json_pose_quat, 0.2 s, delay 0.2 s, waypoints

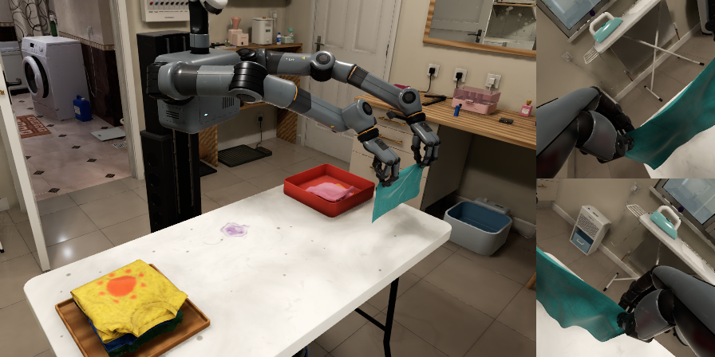R 716 55 205, 1 1 -100, 98 -21 1, 0, tips 18 44 121, 25 60 124, 6 58 124, -14 43 56. L 780 269 207, 1 -3 -100, -91 40 -2, 0, tips 16 -42 122, 24 -58 125, 6 -57 124, -14 -43 57. Base. Camera 982 -1097 735, -46 78 -43, 85 52 4
{"right": {"position": [0.716, 0.055, 0.205], "rotation": [0.001, 0.778, 0.628, 0.009], "gripper": 0.000, "thumb": [0.018, 0.044, 0.121], "index": [0.025, 0.060, 0.124], "middle": [0.006, 0.058, 0.124], "ring": [-0.014, 0.043, 0.056]}, "left": {"position": [0.780, 0.269, 0.207], "rotation": [0.002, 0.546, -0.837, 0.016], "gripper": 0.000, "thumb": [0.016, -0.042, 0.122], "index": [0.024, -0.058, 0.125], "middle": [0.006, -0.057, 0.124], "ring": [-0.014, -0.043, 0.057]}, "base": [0.000, 0.000, 0.000]}

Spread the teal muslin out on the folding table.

{"right": {"rotation": [0.005, 0.778, 0.628, 0.012], "thumb": [0.019, 0.054, 0.116], "index": [0.024, 0.051, 0.121], "middle": [0.006, 0.052, 0.121], "ring": [-0.013, 0.042, 0.056]}, "left": {"thumb": [0.019, -0.057, 0.116], "index": [0.024, -0.048, 0.121], "middle": [0.006, -0.049, 0.120], "ring": [-0.013, -0.041, 0.057]}, "base": [0.000, 0.000, 0.001]}
